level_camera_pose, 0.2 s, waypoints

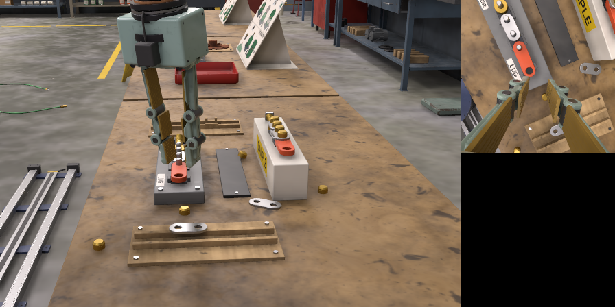R -90 343 973, 9 99 9, 89 -4 -44, 37. Camera 1303, 0 34 94, 100 0 0
R478586493509599509589496456037

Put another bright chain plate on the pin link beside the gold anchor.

R480586476505600504554501416037
